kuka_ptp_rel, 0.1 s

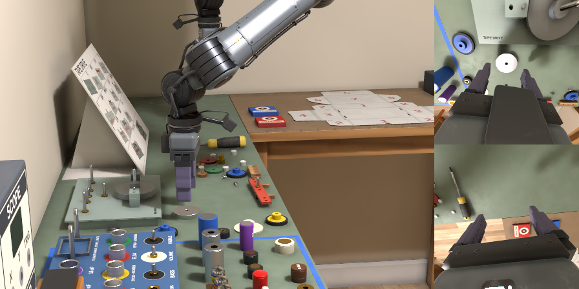R joints 19 60 -86 123 -40 -56 -60, 138 -223 179, 1 3 -100, 6 -100 -2, 94. L joints -21 23 14 78 -46 -51 24, 231 449 56, 0 -1 -100, -16 -99 1, 68. Torso joints 716. Base. Camera 268 1793 526, -7 -96 -27, -100 8 -2

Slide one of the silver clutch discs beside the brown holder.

; hold
